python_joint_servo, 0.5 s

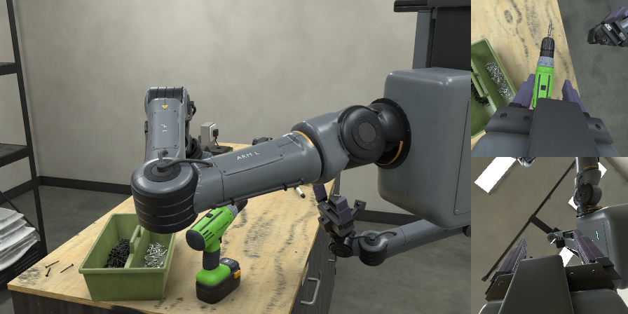R joints 23 14 -77 83 32 81 -129, 298 93 283, -22 44 87, -97 -3 -24, 94. L joints -25 79 41 121 -77 21 59, 396 369 307, 29 -54 -79, -88 -47 0, 57. Torso joints 556. Base. Camera -622 764 712, 87 -39 -29, -41 -91 -1
right.servo_j([0.402, 0.238, -1.343, 1.451, 0.565, 1.420, -2.260])
right.gripper.move(0.094)
left.servo_j([-0.432, 1.381, 0.717, 2.111, -1.347, 0.367, 1.024])
left.gripper.move(0.057)
torso.move(0.556)
base.move(0.000, 0.000, 0.000)

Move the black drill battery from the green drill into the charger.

left.servo_j([-0.548, 1.367, 0.690, 2.089, -1.236, 0.287, 0.999])
left.gripper.move(0.094)
